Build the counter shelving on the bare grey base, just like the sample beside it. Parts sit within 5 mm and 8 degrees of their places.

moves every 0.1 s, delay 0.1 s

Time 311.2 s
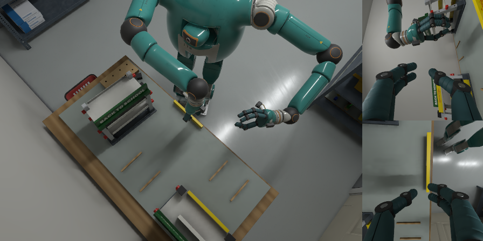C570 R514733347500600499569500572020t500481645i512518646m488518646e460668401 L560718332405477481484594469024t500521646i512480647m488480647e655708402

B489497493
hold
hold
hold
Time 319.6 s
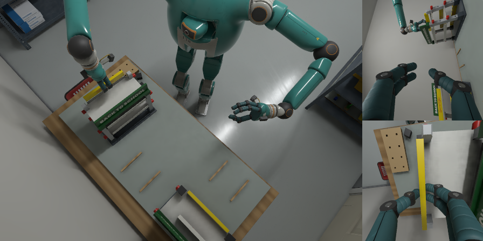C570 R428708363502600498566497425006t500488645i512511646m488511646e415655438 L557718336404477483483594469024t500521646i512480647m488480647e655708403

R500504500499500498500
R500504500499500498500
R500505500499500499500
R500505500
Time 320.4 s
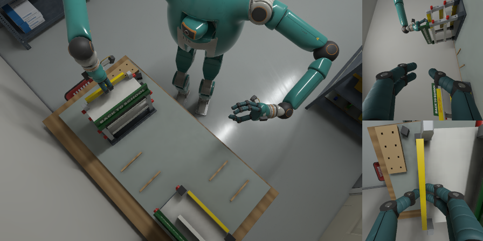C570 R428713363504600496566494425006t500488645i512511646m488511646e413656439 L557718336404477483483594469024t500521646i512480647m488480647e655708403

R500504500
hold
hold
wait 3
Rt500506498i500495498m500495498
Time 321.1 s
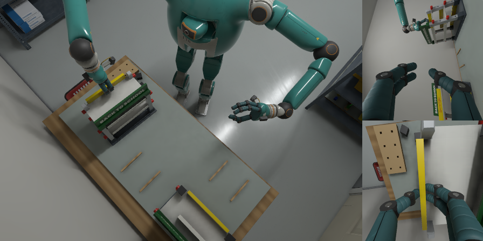C570 R428714363504600496566495425006t500488645i512511646m488511646e413657439 L557718336404477483483594469024t500521646i512480647m488480647e655708403

Rt500499500i500499500m500499500
Rt500499500i500502500m500502500
Rt500498500i500503500m500503500
Rt500497500i500504500m500504500
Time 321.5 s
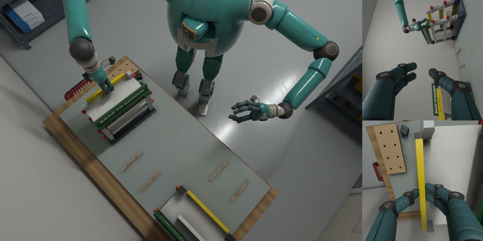C570 R428714363504600496566495425010t500486646i512513646m488513647e413657439 L557718336404477483483594469024t500521646i512480647m488480647e655708403

Rt500492500i500508500m500508500
R500496500t500489500i500511500m500511500
R499491500
R499484501t500495500
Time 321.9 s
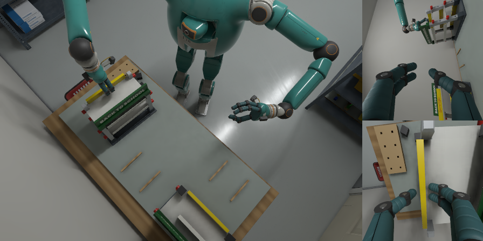C570 R428712363504600496566495425030t500476646i512523646m488523647e413656439 L557718336404477483483594469024t500521646i512480647m488480647e655708403

R500477501
R502464503500498500500
R505453508500495500500
R510447517500488501500
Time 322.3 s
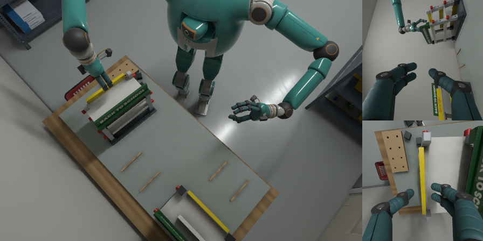C570 R429697365504600496569494428034t500474646i512525647m488525647e415651440 L557718336404477483483594469024t500521646i512480647m488480647e655708403

R516450526500482501500e504478516
R522471536500479501500
R527495543501478501500
R526522542501479501500
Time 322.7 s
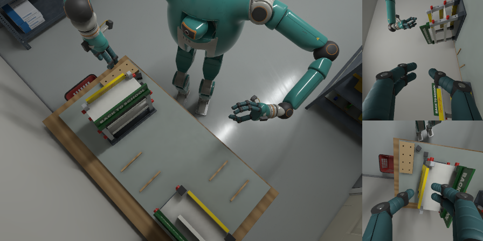C570 R438684380503600497587496451034t500474646i512525647m488525647e414645450 L557718336404477483483594469024t500521646i512480647m488480647e655708403

R524540538501479501500
R519552531501479500500
R516557526501479500500
R514559522501479500500e490515506
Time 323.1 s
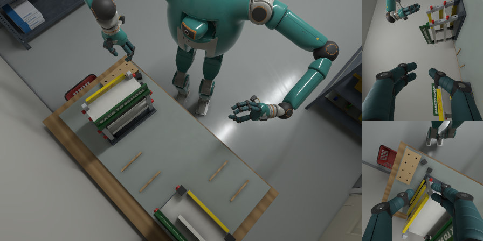C570 R447705393502600499598498481034t500474646i512525647m488525647e406651458 L557718336404477483483594469024t500521646i512480647m488480647e655708403

R512561519501479501500e492515501
R510560516500479501500e493517497
R509561514501480500500e494521491
R507554510500482500500e496517491
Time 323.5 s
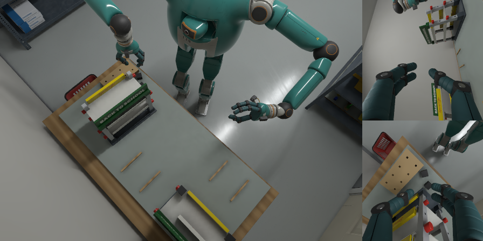C570 R451731401500600500599500512034t500474646i512525647m488525647e403659457 L557718336404477483483594469024t500521646i512480647m488480647e655708403

R505547508500486500500
R503535505500492500500
R501524502500497500500
R500512501
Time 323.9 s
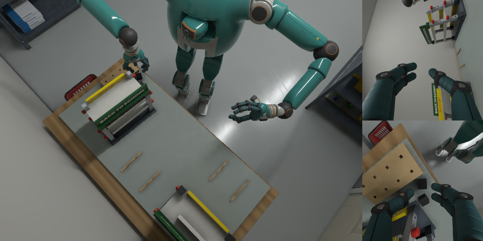C570 R453747403500600500597500526034t500474646i512525647m488525647e402665453 L557718336404477483483594469024t500521646i512480647m488480647e655708403

hold
hold
hold
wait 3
R500504499
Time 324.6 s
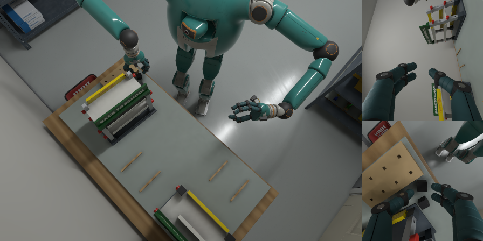C570 R453748403500600500597500526034t500474646i512525647m488525647e402665453 L557718336404477483483594469024t500521646i512480647m488480647e655708403

R500509498
R499513498
R499515499
R499514499
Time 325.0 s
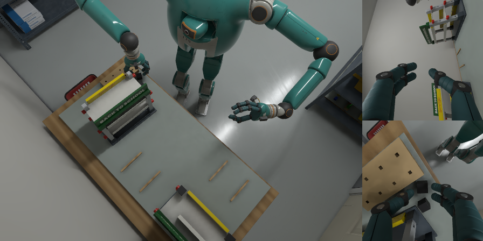C570 R452753402500600500597500526034t500474646i512525647m488525647e402667451 L557718336404477483483594469024t500521646i512480647m488480647e655708403

R500513500
R500510500
R500506500
R500503500
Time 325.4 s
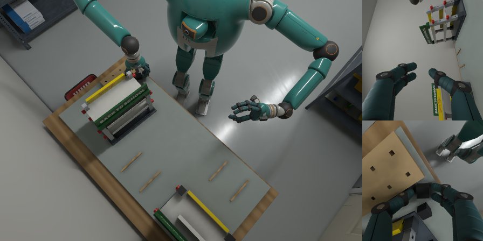C570 R452758402500600500597500526034t500474646i512525647m488525647e402670449 L557718336404477483483594469024t500521646i512480647m488480647e655708403

hold
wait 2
Rt500506500i500495500m500495500
hold
Rt500506500i500495500m500495500
